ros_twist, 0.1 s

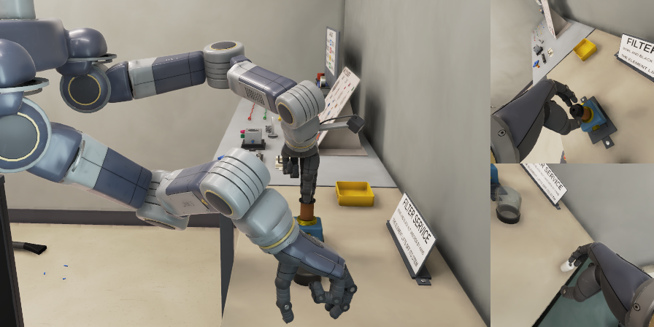R 504 -257 79, 0 0 -100, 97 26 0, 52, tips 15 13 124, 24 80 125, 6 80 125, -10 40 66, -21 39 60. L 546 111 122, 0 0 -100, -16 -99 0, 31, tips 15 -24 124, 24 -70 126, 6 -69 125, -10 -40 61, -22 -40 54. Base. Camera 401 -906 491, 2 96 -28, 100 -2 -1

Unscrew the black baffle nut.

right_twist: {linear: {x: 0.000, y: 0.000, z: 0.000}, angular: {x: 0.00, y: 0.00, z: 0.00}}
right_gripper: {position: 0.052}
right_thumb: {thumb_x: 0.000, thumb_y: 0.000, thumb_z: 0.000}
right_index: {index_x: 0.000, index_y: 0.000, index_z: 0.000}
right_middle: {middle_x: 0.000, middle_y: 0.000, middle_z: 0.000}
right_ring: {ring_x: 0.000, ring_y: 0.000, ring_z: 0.000}
right_little: {little_x: 0.000, little_y: 0.000, little_z: 0.000}
left_twist: {linear: {x: 0.003, y: 0.002, z: 0.001}, angular: {x: 0.00, y: 0.01, z: -0.96}}
left_gripper: {position: 0.031}
left_thumb: {thumb_x: 0.000, thumb_y: 0.000, thumb_z: 0.000}
left_index: {index_x: 0.000, index_y: 0.000, index_z: 0.000}
left_middle: {middle_x: 0.000, middle_y: 0.000, middle_z: 0.000}
left_ring: {ring_x: 0.000, ring_y: 0.000, ring_z: 0.000}
left_little: {little_x: -0.001, little_y: -0.003, little_z: 0.013}
cmd_vel: {linear: {x: 0.000, y: 0.000}, angular: {z: 0.00}}
